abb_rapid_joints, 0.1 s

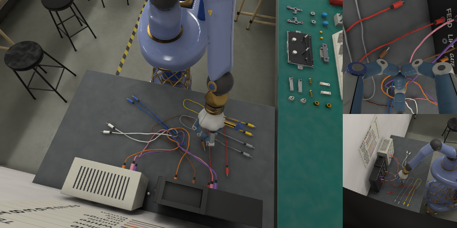R joints -41 32 -7 113 -21 14 101, 503 264 121, 38 9 -92, 65 -74 20, 4, tips 0 -10 133, 9 5 133, -9 5 133. Torso joints 574. Base. Camera 727 165 809, -39 -7 -92, -22 98 2
MoveAbsJ [-40.6,32.5,-7.0,113.4,-20.7,13.7,101.3], vmax, fine, tool0;
g_MoveTo 4.3;
Set_thumb [0.0,-10.5,132.8];
Set_index [8.8,5.2,132.8];
Set_middle [-8.7,4.7,133.0];
Set_torso [574.2];
Set_base [0.0,0.0,0.0];

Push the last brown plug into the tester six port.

MoveAbsJ [-46.3,34.0,-13.9,125.0,-23.5,-3.0,99.8], vmax, fine, tool0;
g_MoveTo 0.0;
Set_thumb [0.0,-5.4,132.8];
Set_index [4.3,2.2,132.8];
Set_middle [-3.7,2.2,133.0];
Set_base [0.1,0.0,0.0];
